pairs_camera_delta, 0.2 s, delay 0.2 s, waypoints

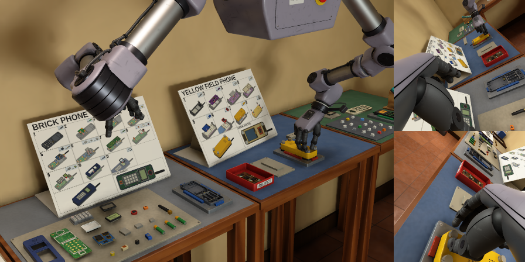R 405 61 1763, 3 93 38, -84 22 -49, 19, tips 15 30 124, 22 64 125, 5 63 125, -11 40 66, -27 37 59. L -208 -20 1388, 16 88 45, -64 45 -63, 96, tips 15 12 123, 26 -105 124, 5 -106 125, -16 -106 122, -40 -102 103. Base. Camera 767, -3 -93 -36

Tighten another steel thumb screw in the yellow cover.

R: position x=+2 y=+1 z=+0 rotation rx=-2.2 ry=-49.8 rz=-20.3 grip=-1 thumb thumb_x=+0 thumb_y=+0 thumb_z=+0 index index_x=+0 index_y=+0 index_z=+0 middle middle_x=+0 middle_y=+0 middle_z=+0 ring ring_x=+0 ring_y=+0 ring_z=+0 little little_x=+0 little_y=+0 little_z=+0 | L: thumb thumb_x=+0 thumb_y=+0 thumb_z=+0 middle middle_x=+0 middle_y=+0 middle_z=+0
